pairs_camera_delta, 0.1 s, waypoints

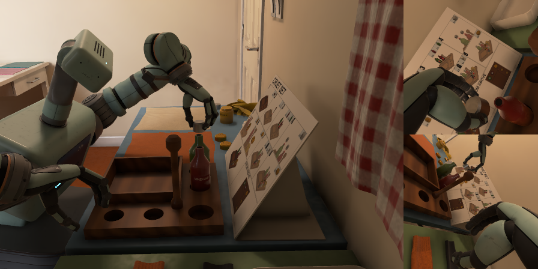R -180 122 544, 42 81 41, 62 -58 52, 40, tips 13 13 104, 18 66 105, 4 65 105. L -6 -26 853, 2 93 38, -92 -13 38, 24, tips 13 -20 105, 18 -56 105, 3 -56 105. Base. Camera 482, -2 -93 -37

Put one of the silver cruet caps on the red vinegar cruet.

R: position x=+0 y=-1 z=+0 rotation rx=-0.4 ry=-0.4 rz=+0.7 grip=-1 thumb thumb_x=+0 thumb_y=+0 thumb_z=+0 index index_x=+0 index_y=+0 index_z=+0 middle middle_x=+0 middle_y=+0 middle_z=+0 | L: position x=+0 y=+21 z=-13 rotation rx=-0.4 ry=+0.1 rz=-0.2 grip=-14 thumb thumb_x=+1 thumb_y=-17 thumb_z=-4 index index_x=-1 index_y=+10 index_z=-3 middle middle_x=+0 middle_y=+6 middle_z=-2 | base forward=+0 left=+0 turn_left=+0.0
